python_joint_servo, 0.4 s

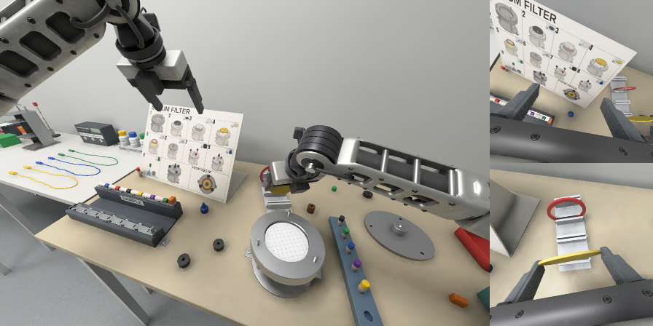R joints 84 16 -80 101 -124 81 55, 503 40 113, 53 23 -82, 45 -89 4, 89. L joints 117 62 -78 108 -96 102 -127, 461 312 315, 56 12 -82, 18 -98 -2, 97. Torso joints 310. Base. Head 19 32. Camera 125 29 406, 81 27 -52, 32 -95 0
right.servo_j([1.469, 0.288, -1.389, 1.755, -2.166, 1.421, 0.968])
right.gripper.move(0.089)
left.servo_j([2.045, 1.086, -1.356, 1.889, -1.679, 1.778, -2.223])
left.gripper.move(0.097)
torso.move(0.310)
base.move(0.000, 0.000, 0.000)
head.move(0.326, 0.551)

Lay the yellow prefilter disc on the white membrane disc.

right.servo_j([1.586, 0.359, -1.430, 1.865, -2.018, 1.356, 0.354])
right.gripper.move(0.086)
left.servo_j([2.040, 1.091, -1.358, 1.897, -1.681, 1.773, -2.220])
torso.move(0.313)
